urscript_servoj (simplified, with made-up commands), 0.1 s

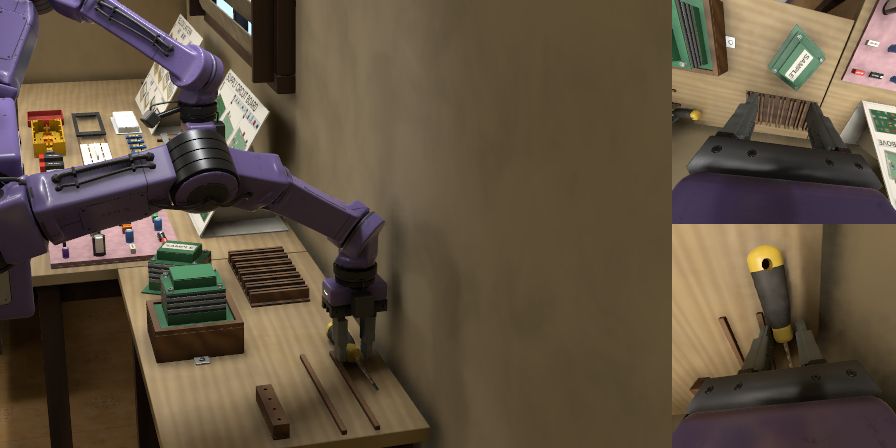R joints 107 5 33 60 -21 -68 137, 618 -123 790, 0 0 -100, 100 4 0, 34. L joints 161 33 22 117 -22 -74 56, 435 225 975, 0 0 -100, 2 100 0, 68. Torso joints 677. Base. Camera 120 -1618 1591, 28 90 -35, 96 -29 2
right: servoj([1.8726, 0.0888, 0.5830, 1.0436, -0.3725, -1.1944, 2.3861])
right: rq_move(163)
left: servoj([2.8019, 0.5712, 0.3921, 2.0439, -0.3804, -1.2868, 0.9856])
left: rq_move(70)
set_torso([0.677])
set_base([0.000, 0.000, 0.0000])

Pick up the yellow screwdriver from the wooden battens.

right: servoj([1.8664, 0.0868, 0.5811, 1.0413, -0.3760, -1.1880, 2.3845])
left: servoj([2.7988, 0.5697, 0.3935, 2.0398, -0.3783, -1.2888, 0.9847])
set_base([0.000, 0.000, 0.0001])
